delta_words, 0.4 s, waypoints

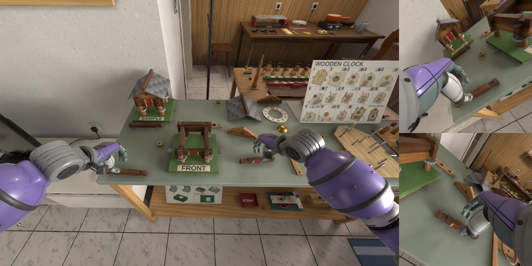R 243 502 336, 0 100 0, -8 0 100, 28, tips 15 25 125, 24 69 125, 7 69 125, -10 40 66. L -290 479 277, 0 100 0, -5 0 -100, 28, tips 15 -25 124, 24 -68 125, 7 -68 125, -10 -41 66. Base. Head 0 48. Camera 552, 0 74 67, 100 0 0

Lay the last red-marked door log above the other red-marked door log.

R down 30 near 1 tipaway 0 close 11t500507500i500494500m500493500r500500499 L right 0 open 1t500500500i500500500m500500500r500500500
